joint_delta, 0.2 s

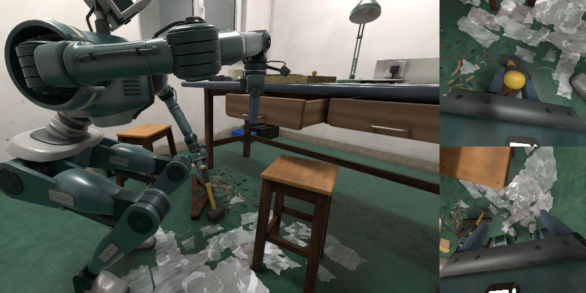R joints 94 10 -80 79 -88 101 -111, 480 5 662, 0 0 -100, 0 -100 0, 110. L joints -32 74 -29 93 144 -11 -112, 250 415 267, 42 -35 -84, -74 -66 -9, 33. Torso joints 14. Camera 439 -648 768, -9 95 -31, 100 10 1

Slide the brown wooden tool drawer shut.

R500500500500500499500500 L501509489505483498524467
